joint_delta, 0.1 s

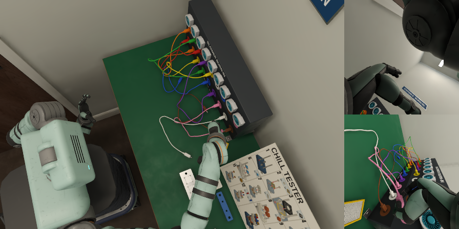R joints 114 51 -75 76 114 -58 -29, 708 -43 935, 52 -5 -85, 9 100 -1, 3, tips 16 27 91, 15 48 92, 5 37 53. L joints -33 12 -13 144 -8 75 42, 253 229 937, 52 -50 69, -8 -84 -54, 81, tips 13 10 103, 18 -89 104, 3 -90 105. Torso joints 93. Base. Camera 448 -200 1875, 11 29 -95, 93 -36 0

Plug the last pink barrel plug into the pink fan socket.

R477440547372573459350497t502522485i505480484m500500500 L499500500500499502500500t500500500i500500500m500500500 B500500500
